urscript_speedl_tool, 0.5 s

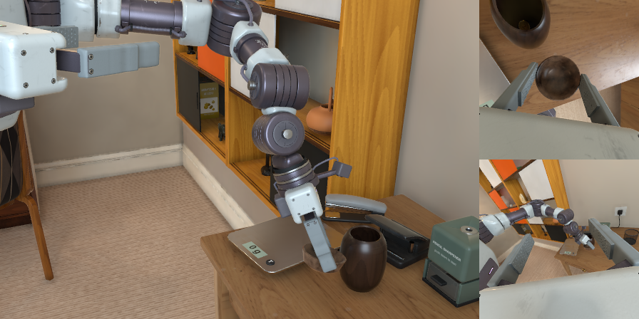R -135 86 503, 54 7 84, 83 6 -55, 104. L 148 476 719, 38 90 -19, -7 -18 -98, 75. Camera 582, 0 38 92, 100 0 0

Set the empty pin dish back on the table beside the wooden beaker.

speedl(in_tool([0.000, 0.000, -0.001, 0.00, 0.00, 0.00]), a=5) # right
rq_move(0) # right
speedl(in_tool([-0.058, -0.003, 0.093, 0.15, 0.34, 0.33]), a=5) # left
rq_move(96) # left
